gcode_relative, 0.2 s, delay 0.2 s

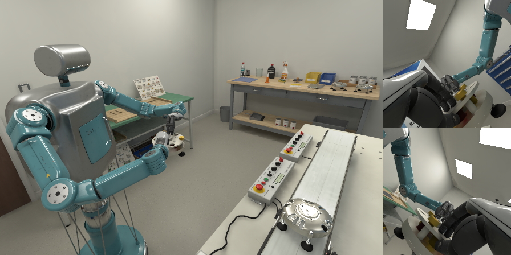R 476 -57 310, 0 74 -68, 0 68 74, 13, tips 15 30 124, 23 56 125, 6 59 125. L 475 63 312, 0 -73 -68, 0 68 -73, 13, tips 15 -28 124, 23 -54 125, 5 -56 124. Base. Camera 689 -820 739, -11 91 -41, 99 10 -4

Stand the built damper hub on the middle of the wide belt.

T1 G91 G1 X0.0 Y0.0 Z0.0 A0.0 B0.0 C0.0 S0.0
T2 G91 G1 X0.0 Y0.0 Z0.0 A0.0 B0.0 C0.0 S0.2
M100 (base) 13.4 -17.8 2.4
